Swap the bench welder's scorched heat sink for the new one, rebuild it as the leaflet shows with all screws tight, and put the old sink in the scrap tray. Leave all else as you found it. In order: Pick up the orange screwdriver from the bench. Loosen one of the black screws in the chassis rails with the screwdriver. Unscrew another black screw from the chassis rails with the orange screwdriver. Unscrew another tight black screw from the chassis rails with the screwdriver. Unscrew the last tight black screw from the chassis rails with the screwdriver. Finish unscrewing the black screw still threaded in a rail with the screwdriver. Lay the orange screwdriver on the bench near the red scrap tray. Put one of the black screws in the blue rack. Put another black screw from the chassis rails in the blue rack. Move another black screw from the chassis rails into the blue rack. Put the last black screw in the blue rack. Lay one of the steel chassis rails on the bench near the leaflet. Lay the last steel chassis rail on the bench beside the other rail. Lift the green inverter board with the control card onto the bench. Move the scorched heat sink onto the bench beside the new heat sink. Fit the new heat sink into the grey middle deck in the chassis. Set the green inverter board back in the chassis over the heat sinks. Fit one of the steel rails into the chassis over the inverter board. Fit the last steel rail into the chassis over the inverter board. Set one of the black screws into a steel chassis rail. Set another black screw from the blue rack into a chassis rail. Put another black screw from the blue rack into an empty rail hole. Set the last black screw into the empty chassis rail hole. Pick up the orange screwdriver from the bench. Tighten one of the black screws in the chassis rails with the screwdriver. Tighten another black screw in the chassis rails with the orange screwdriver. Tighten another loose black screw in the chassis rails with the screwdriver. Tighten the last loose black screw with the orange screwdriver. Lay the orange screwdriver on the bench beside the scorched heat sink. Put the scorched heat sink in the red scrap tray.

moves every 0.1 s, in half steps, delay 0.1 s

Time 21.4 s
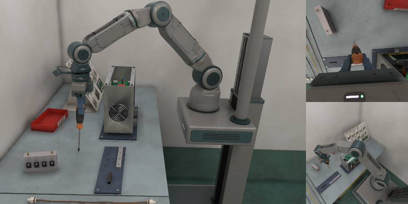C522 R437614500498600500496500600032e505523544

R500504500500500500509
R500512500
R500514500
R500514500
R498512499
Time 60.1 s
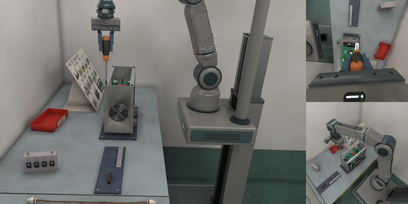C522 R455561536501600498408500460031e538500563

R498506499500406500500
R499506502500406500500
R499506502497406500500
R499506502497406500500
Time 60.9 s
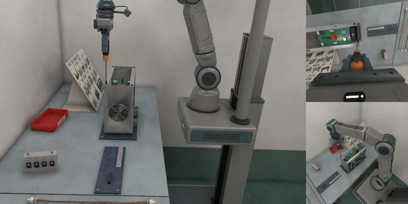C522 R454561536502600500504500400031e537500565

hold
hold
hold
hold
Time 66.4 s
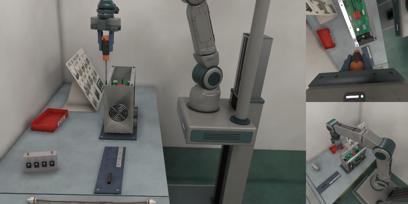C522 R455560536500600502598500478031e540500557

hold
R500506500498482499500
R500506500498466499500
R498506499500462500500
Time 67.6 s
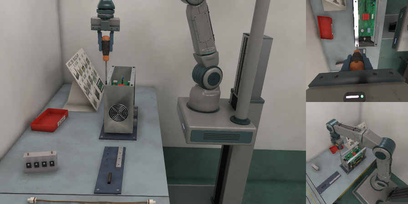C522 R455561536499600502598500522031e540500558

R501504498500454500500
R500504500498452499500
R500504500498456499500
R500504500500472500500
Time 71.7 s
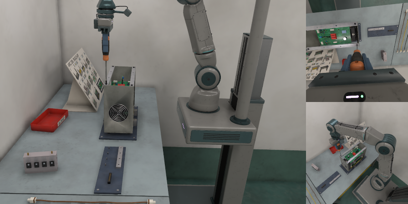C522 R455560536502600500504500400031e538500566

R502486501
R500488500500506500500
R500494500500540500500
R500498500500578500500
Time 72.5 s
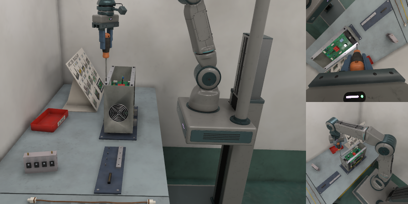C522 R455558536501600499434500425031e538500564

R500500500500598500500
R500500500500598500500
R500498500500598500500
R500498500500598500500
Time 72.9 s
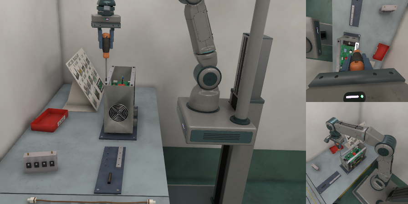C522 R455558536500600498401500489031e539500563

R500500500500598500500
R500500500500598500500
R500500500500598500500
R500498500500598500500
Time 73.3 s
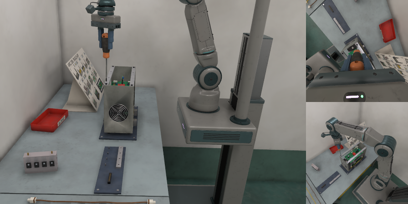C522 R455558536499600499419500559031e539500562

R500498500500600500500
R501500498500600500500
R500500500500598500500
R500500500500598500500
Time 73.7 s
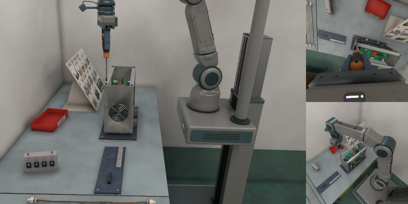C522 R455558535498600500490500600031e539500560

R500500500500598500500
R502498501500598500500
R500498500499598502500
R500500500499598502500
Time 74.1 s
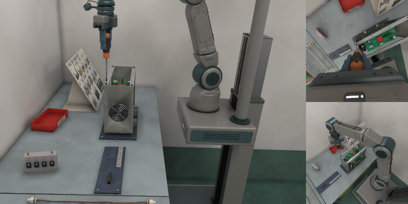C522 R455558535498600501560500580031e540500559

R500500500500598500500
R499498502500598500500
R499498502500598500500
R500498503500592500500
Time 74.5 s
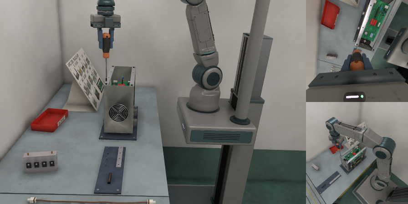C522 R455558535499600502596500527031e540500558

R500500500500558500500
R500500500
hold
R500500500500500500500
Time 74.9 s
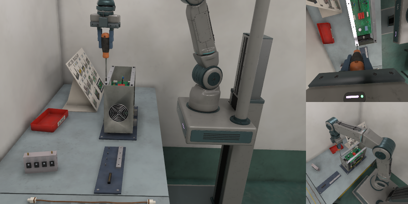C522 R454558535500600502600500492031e540500558

hold
hold
R502506501
R502514501
R499514502
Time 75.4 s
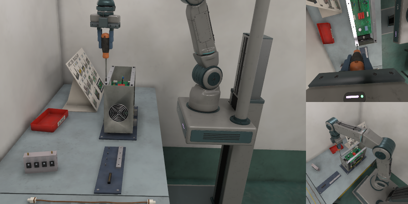C522 R455559536500600502600500492031e540500558

R497510500500498500500
R500506500500482500500
R500504500500464500500
R500504500500454500500
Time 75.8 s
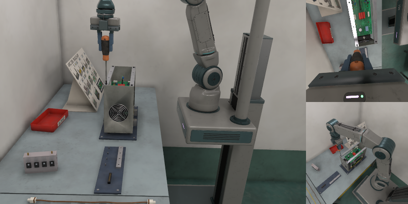C522 R455561536500600502600500502031e540500558

R500504500500450500500
R500504500500432500500
R500504500500410500500
R500504500500402500500
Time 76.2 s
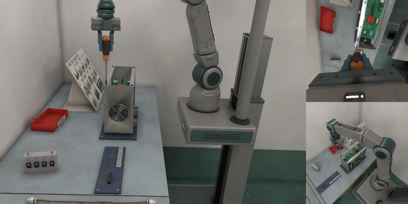C522 R455561535499600502589500546031e540500559

R500504500500400500500
R500504500500400500500
R500504500501400498500
R500504500501400498500
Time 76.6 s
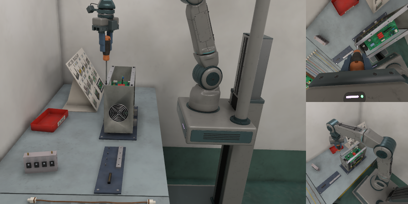C522 R455561536497600501534500594031e540500560

R499504502501400498500
R499504502500400500500
R500504500500400500500
R500504500500400500500
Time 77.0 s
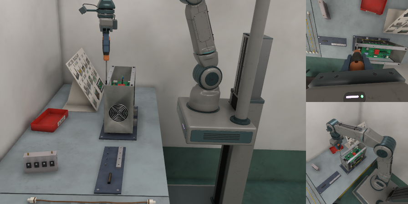C522 R455561536498600499461500592031e539500561

R501504498500400500500
R501504498500400500500
R498504499500400500500
R498504499500398500500
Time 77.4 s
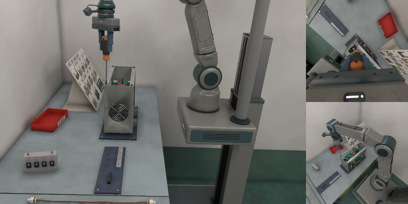C522 R455560536499600498406500533031e539500562

R498504499500398500500
R500504500500400500500
R500504500500400500500
R499504502500400500500
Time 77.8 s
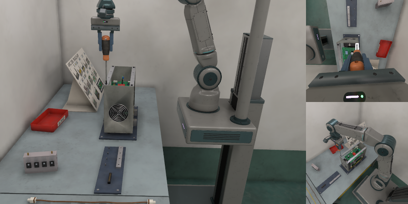C522 R455560536501600498405500468031e538500564

R499504502500400500500
R499504502500400500500e500502500
R497504500499400502500
R498504499499400502500
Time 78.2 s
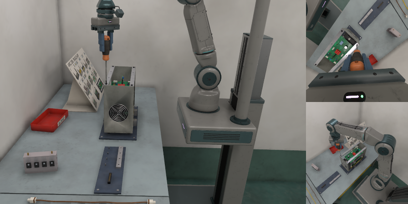C522 R455560536502600499452500412031e538500564

R498504499500406500500
R498504499500440500500
hold
hold
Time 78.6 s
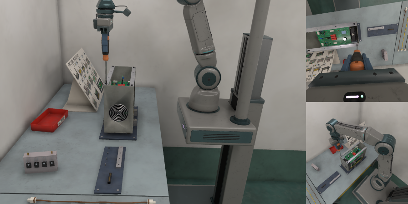C522 R454560536503600501504500400031e537500565

hold
R500500500
R500494500
R500488500
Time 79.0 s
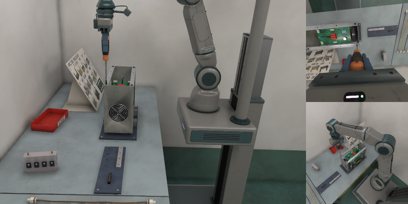C522 R454560536502600500504500400031e537500565

R500486500
R502488501
R502490501500506500500
R500494500500540500500
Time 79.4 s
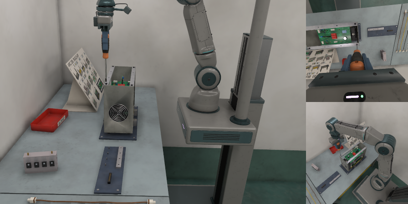C522 R454558536502600500504500400031e538500565

R498498499500578500500
R500498500500596500500
R502498501500598500500
R502498501500598500500
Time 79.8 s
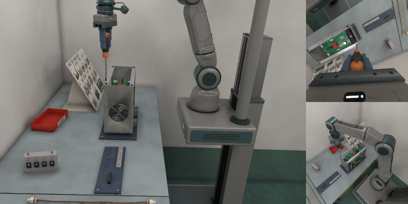C522 R455557536502600499449500414031e538500564

R500500500500598500500
R500500500500598500500
R500500500500598500500
R500500500500598500500
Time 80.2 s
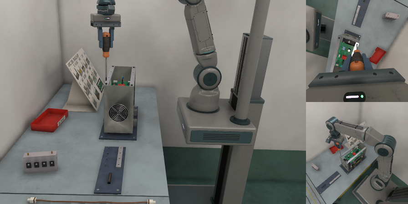C522 R455557536500600498402500480031e539500563

R500500500500598500500
R499498502500598500500
R499498502500598500500
R500500500500598500500
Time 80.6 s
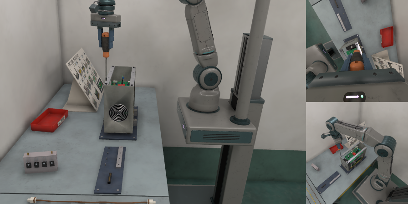C522 R455557536499600498410500544031e539500562

R502500501500598500500
R502500501500598500500
R500500500500598500500
R500500500500600500500
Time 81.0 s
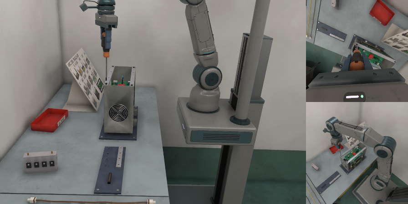C522 R455557536498600500472500596031e540500560

R500500500500600500500
R500500500500598500500
R500500500498598499500
R500500500500598500500
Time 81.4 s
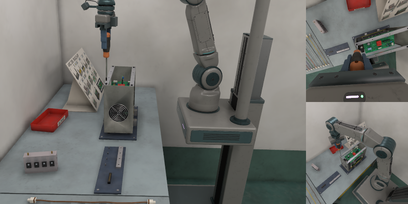C522 R455557536498600501545500589031e540500559

R500498500500598500500
R500498500500598500500
R500498500500598500500
R500500500500598500500
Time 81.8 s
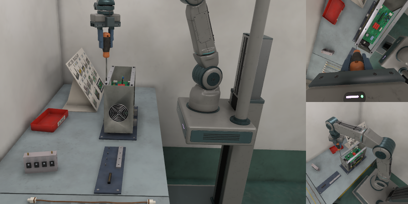C522 R455557535500600502593499536031e540500558

R500500500499592502500
R502500501500558500500
R502498501500520500500
hold
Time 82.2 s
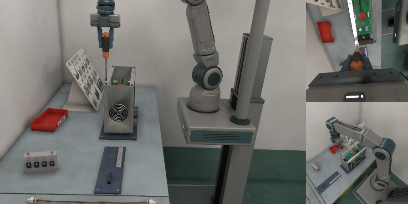C522 R455557536501600502600500492031e540500557

hold
R500508500
R500516500
R502516501
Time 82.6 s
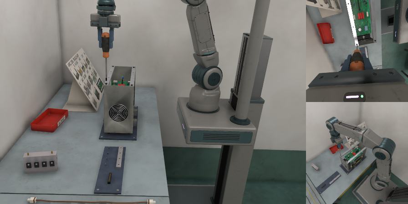C522 R455558535500600502600500492031e540500557

R502510501500498500500
R501504498500482500500
R501502498500464500500
R500502500498454499500
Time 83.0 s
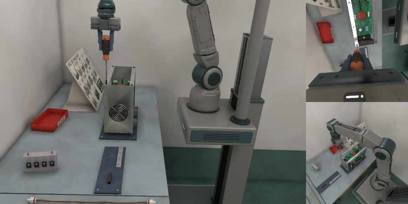C522 R455560535500600502600500502031e540500557

R500500500498450499500
R500500497500432500500
R501500498500412500500
R501500498498404499500
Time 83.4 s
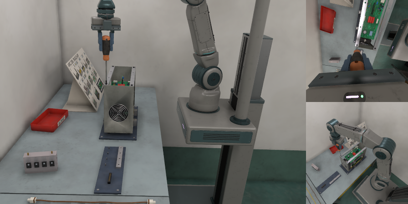C522 R455560535499600502588500547031e540500558

R501500498498402499500
R501500498500400497500
R501500498500400497500
R502500501498402499500
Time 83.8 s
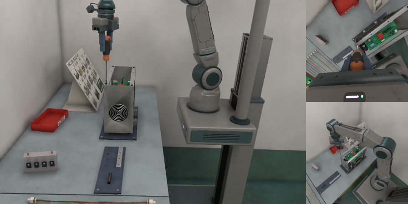C522 R455560535498600501533500594031e540500559

R502500501498402499500
R502502501501402498500
R502502501501400498500
R500502503501400498500
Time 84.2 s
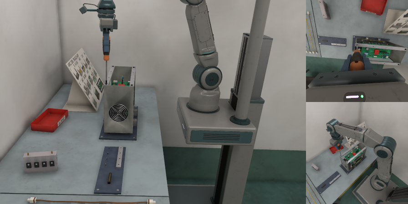C522 R455560536497600499461500592031e540500561

R500500503501402498500
R500500500501402498500
R502500501501402498500
R502498501500400500500
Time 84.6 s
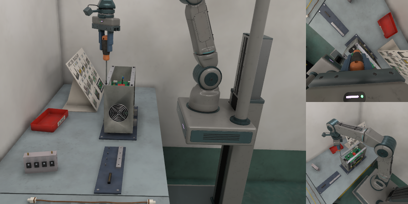C522 R455560536499600498409500541031e539500562

R502498501500400500500
R500500500500402500500
R500500500501402498500
R500500500500402500500
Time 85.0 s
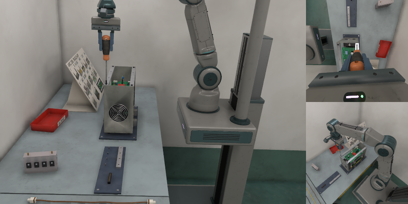C522 R455560536500600498405500468031e539500563

R500500500500400500500
R500500500500400500500
R500500500500402500500
R500500500500402500500
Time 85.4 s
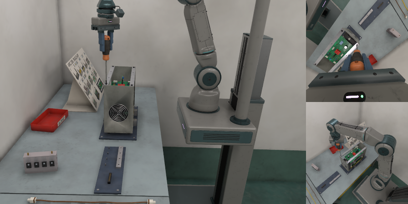C522 R455560536502600499453500412031e538500565

R499500502500408500500
R499500502500442500500
hold
hold
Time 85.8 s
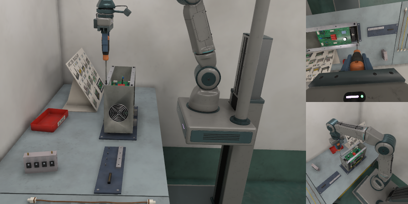C522 R454560536502600500504500400031e537500566

R500500500500500500500
hold
hold
R501496498
R503492500
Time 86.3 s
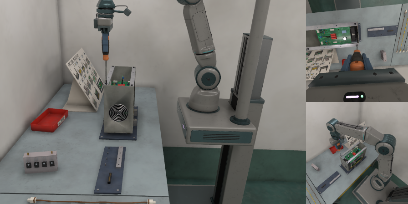C522 R454560536502600500504500400031e537500566

R503488500
R500488500
R498490499
R500492500500506500500
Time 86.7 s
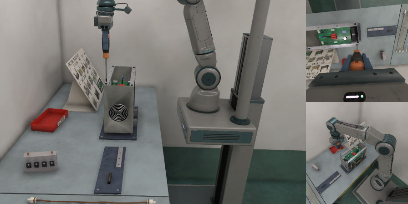C522 R455558536502600500504500400031e538500566

R500496500500540500500
R500498500500578500500
R500500500500596500500
R500500500502598501500
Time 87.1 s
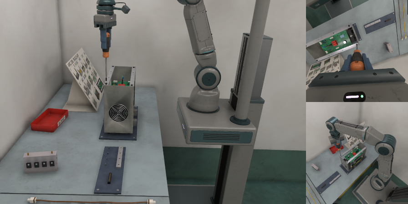C522 R455557536502600499449500414031e538500565

R499500502502598501500
R499500502500598500500
R502498501498598499500
R503498500500598500500
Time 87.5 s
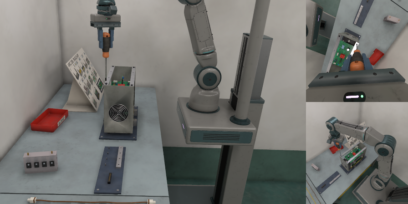C522 R455557536500600498404500471031e539500563

R500500500500598500500
R500500500500598500500
R500500500500598500500
R500498500500598500500
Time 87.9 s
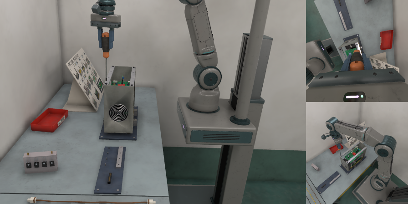C522 R455557536499600498406500535031e539500562

R500498500500598500500
R500500500500598500500
R500500500500598500500
R500500500498600499500
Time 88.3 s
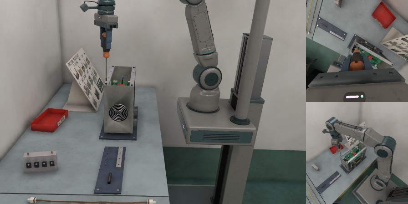C522 R455557536498600500455499589031e539500561

R499500502498600499500
R499500502500598500500
R500498500500598500500
R500498500500598500500
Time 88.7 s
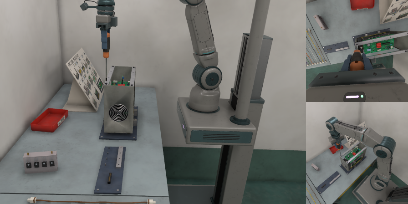C522 R455557536498600501536500593031e539500560

R502498501500598500500
R502500501500598500500
R501500498500598500500
R500500500500598500500
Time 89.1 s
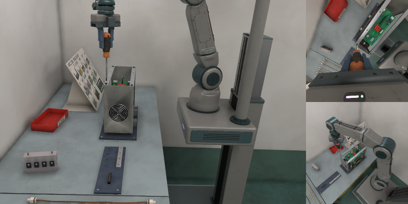C522 R455557535499600502585500552031e540500558

R500498503500598500500
R500498503500592500500
R502498501500558500500
hold
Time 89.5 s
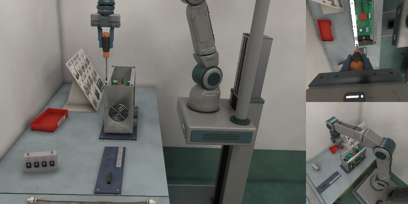C522 R455557536500600502600500494031e540500558

hold
R500500500500500500500
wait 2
R500506500
R501514498
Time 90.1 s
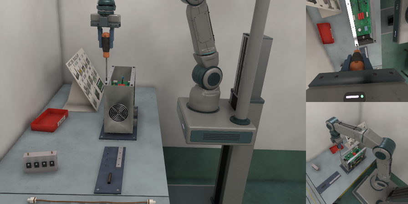C522 R455558536500600502600500492031e540500558

R501516498
R500510500500498500500
R499508502500482500500
R496508502500462500500
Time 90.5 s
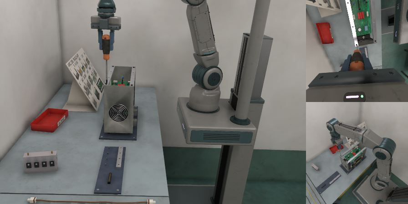C522 R455560536500600502600500498031e540500558

R496508502500454500500
R497508500502450501500
R497508500502432501500
R497508500500412500500
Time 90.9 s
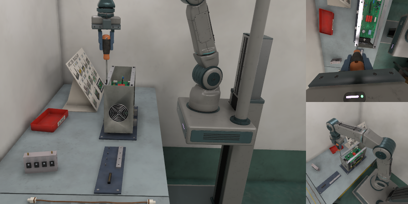C522 R455559536499600502589500546031e540500558

R497508500500402500500
R498508499499400502500
R497508498499400502500
R495508496500400500500
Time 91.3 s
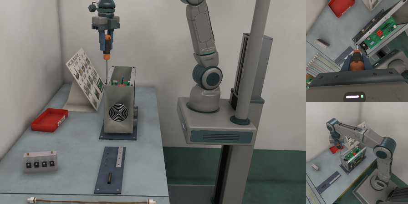C522 R455559536498600501543500590031e540500559

R497508498498400499500
R498508499497398500500
R500508497497398500500
R500508497498400499500
